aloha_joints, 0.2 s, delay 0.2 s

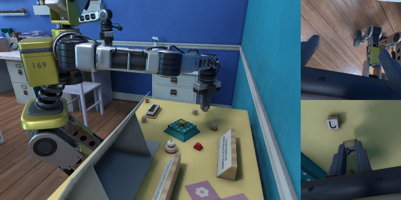R joints 84 26 -94 57 89 -81 -58, 581 -211 57, 1 0 -100, 100 -3 1, 17. L joints 27 103 -6 134 113 -97 41, 264 338 240, 0 0 -100, 0 -100 0, 110. Torso joints 302. Base. Camera 33 -921 459, 34 86 -39, 93 -37 -1
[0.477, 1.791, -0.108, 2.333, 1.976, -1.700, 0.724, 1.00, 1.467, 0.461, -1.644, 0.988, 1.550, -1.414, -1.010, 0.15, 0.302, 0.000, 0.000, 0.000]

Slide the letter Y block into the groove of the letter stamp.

[0.468, 1.790, -0.090, 2.329, 1.982, -1.708, 0.726, 1.00, 1.599, 0.595, -1.659, 1.402, 1.576, -1.501, -1.331, 0.00, 0.300, 0.000, 0.000, 0.000]
